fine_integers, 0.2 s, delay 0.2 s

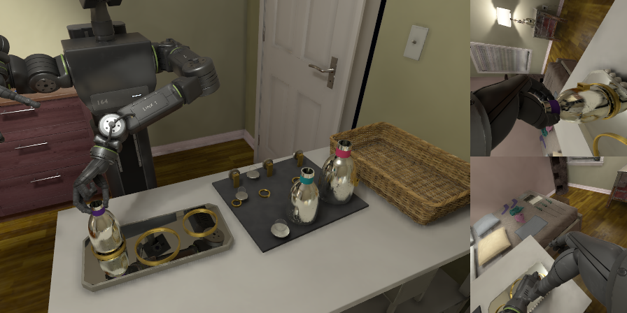R 443 -268 376, 55 57 -61, 44 -82 -37, 81, tips 13 -10 103, 18 89 104, 3 90 105, -11 90 102, -24 88 86. L 539 -171 152, 60 3 -80, -5 100 0, 23, tips 12 -21 104, 19 -56 105, 5 -57 105, -8 -35 48, -18 -35 43. Base. Camera 1203 -150 673, -73 41 -55, 49 87 0
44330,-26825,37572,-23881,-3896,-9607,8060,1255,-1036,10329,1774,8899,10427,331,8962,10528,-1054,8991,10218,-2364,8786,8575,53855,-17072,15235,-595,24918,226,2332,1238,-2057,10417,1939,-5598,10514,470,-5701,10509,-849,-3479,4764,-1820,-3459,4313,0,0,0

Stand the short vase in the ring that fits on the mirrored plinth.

44339,-26793,37575,-23906,-3903,-9592,8060,1252,-1034,10329,1776,8898,10428,330,8961,10529,-1056,8989,10218,-2365,8784,8576,53804,-16943,15288,2148,24870,-668,869,1270,-3372,10063,1881,-5048,10380,455,-4907,10210,-854,-3482,4761,-1794,-3460,4303,11,0,-1
